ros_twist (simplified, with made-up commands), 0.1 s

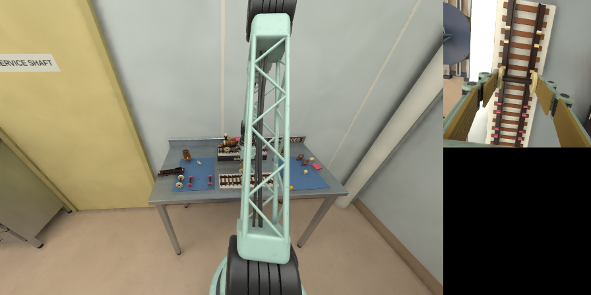R 332 -535 985, 0 0 -100, 62 -78 0, 74. Base. Camera 32 138 1691, 48 -67 -57, -81 -58 0

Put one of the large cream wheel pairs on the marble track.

twist: {linear: {x: 0.000, y: 0.000, z: 0.000}, angular: {x: 0.00, y: 0.00, z: 0.00}}
gripper: {position: 0.069}
cmd_vel: {linear: {x: 0.000, y: 0.000}, angular: {z: 0.00}}
